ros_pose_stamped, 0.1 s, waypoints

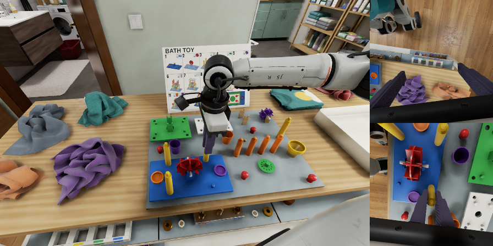R 423 -238 98, 1 -1 -100, 95 -30 1, 17. L 328 330 354, 0 0 -100, 0 100 0, 128. Base. Head -24 43. Camera 144 -33 520, 67 -30 -68, -41 -91 0
right_pose: {position: {x: 0.4230, y: -0.2384, z: 0.0981}, orientation: {x: 0.806, y: 0.592, z: 0.001, w: 0.004}}
right_gripper: {position: 0.0173}
left_pose: {position: {x: 0.3285, y: 0.3296, z: 0.3544}, orientation: {x: 0.000, y: 1.000, z: 0.000, w: 0.001}}
left_gripper: {position: 0.1280}
base: {forward: 0.0000, left: 0.0000, turn_left: 0.000}
head: {pan: -0.421, tilt: 0.750}

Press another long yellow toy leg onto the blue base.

right_pose: {position: {x: 0.4229, y: -0.2387, z: 0.0981}, orientation: {x: 0.804, y: 0.595, z: -0.001, w: 0.003}}
right_gripper: {position: 0.0303}
left_pose: {position: {x: 0.3299, y: 0.3291, z: 0.3545}, orientation: {x: 0.000, y: 1.000, z: 0.000, w: 0.000}}
base: {forward: 0.0001, left: 0.0001, turn_left: 0.000}
head: {pan: -0.424, tilt: 0.750}
